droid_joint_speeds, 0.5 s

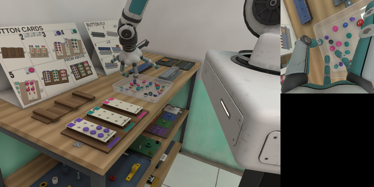R joints 49 49 97 -63 25 -77, 406 -541 76, -6 -50 -86, 8 86 -51, 48, tips 0 -32 146, 113 -36 129, 19 26 146, -19 26 146, -112 -36 129. Torso joints 780. Base. Camera 264 410 393, 9 -91 -41, -99 -13 8

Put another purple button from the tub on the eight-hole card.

[0.18, 0.21, -0.26, -0.05, -0.18, -0.32, 0.69, 0.000, 0.000, 0.000, 0.000, 0.000, 0.000, 0.000, 0.000, 0.000, 0.000, 0.000, 0.000, 0.000, 0.000, 0.000, 0.000, 0.000, 0.000, 0.000]
